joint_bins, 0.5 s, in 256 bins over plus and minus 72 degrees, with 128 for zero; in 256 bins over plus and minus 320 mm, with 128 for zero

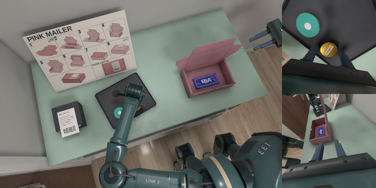R joints 73 51 -68 74 -45 77 -74, 535 -197 152, -2 86 -50, 100 1 -2, 35. L joints 69 73 -76 103 -97 86 -99, 425 385 20, 0 0 -100, 77 -63 0, 68. Torso joints 371. Base. Camera 188 422 958, 29 -7 -95, -25 -97 0

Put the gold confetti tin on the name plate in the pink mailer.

128 128 128 128 128 128 128 82 128 128 128 128 128 128 128 146 128 128 128 128
